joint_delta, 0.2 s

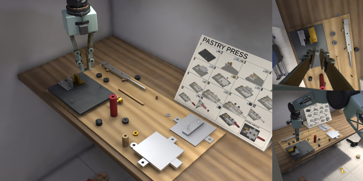R joints -5 57 67 -1 57 -62, 1013 79 144, 0 -1 -100, 92 -38 0, 18. Torso joints 153. Base. Camera 382 -864 844, 56 57 -60, 71 -70 0

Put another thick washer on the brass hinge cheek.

R471513502508484485494
